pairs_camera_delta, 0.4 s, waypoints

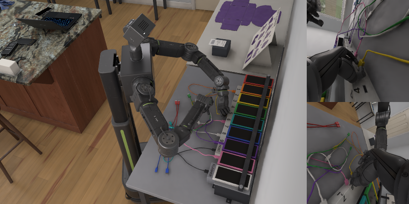R 302 44 1639, 44 61 65, -4 -71 70, 16, tips 14 19 91, 14 59 91, 5 37 62, -8 34 55, -18 33 50. L 429 78 1748, 50 80 33, 51 -58 64, 4, tips 20 -27 92, 15 -50 92, 5 -37 53, -9 -37 47, -19 -36 43. Base. Camera 1370, -11 -69 -71

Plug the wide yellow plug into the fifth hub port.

R: position x=+0 y=+0 z=+0 grip=+1 thumb thumb_x=+0 thumb_y=-1 thumb_z=+0 index index_x=+0 index_y=+0 index_z=+0 middle middle_x=+0 middle_y=+0 middle_z=-1 ring ring_x=+0 ring_y=+0 ring_z=+0 little little_x=+0 little_y=+0 little_z=+0 | L: position x=+2 y=+0 z=+1 rotation rx=+8.8 ry=+3.7 rz=+2.4 grip=-4 thumb thumb_x=+1 thumb_y=-26 thumb_z=-19 index index_x=+6 index_y=+23 index_z=-19 middle middle_x=+0 middle_y=+0 middle_z=+0 ring ring_x=+0 ring_y=+0 ring_z=+0 little little_x=+0 little_y=+0 little_z=+0
